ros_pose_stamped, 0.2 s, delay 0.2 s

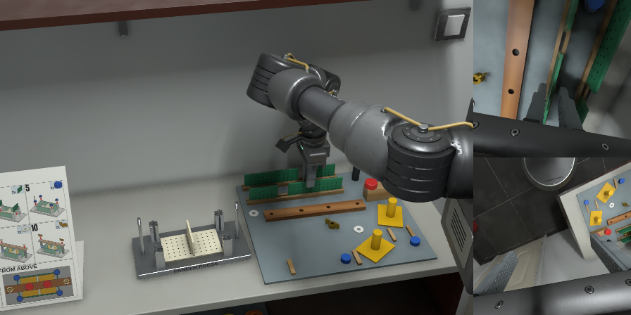R 382 -62 451, 0 0 -100, 0 100 0, 110. L 568 363 63, 0 0 -100, 98 20 0, 18. Base. Camera -712 527 1066, 81 2 -59, 1 -100 -1
right_pose: {position: {x: 0.3818, y: -0.0620, z: 0.4507}, orientation: {x: 0.000, y: -1.000, z: 0.000, w: 0.000}}
right_gripper: {position: 0.1100}
left_pose: {position: {x: 0.5678, y: 0.3632, z: 0.0628}, orientation: {x: -0.632, y: -0.775, z: 0.000, w: 0.001}}
left_gripper: {position: 0.0180}
base: {forward: 0.0000, left: 0.0000, turn_left: 0.000}

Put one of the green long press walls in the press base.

right_pose: {position: {x: 0.3813, y: -0.0620, z: 0.4503}, orientation: {x: 0.000, y: -1.000, z: 0.000, w: 0.000}}
left_pose: {position: {x: 0.5672, y: 0.3632, z: 0.0541}, orientation: {x: -0.632, y: -0.775, z: 0.000, w: 0.001}}
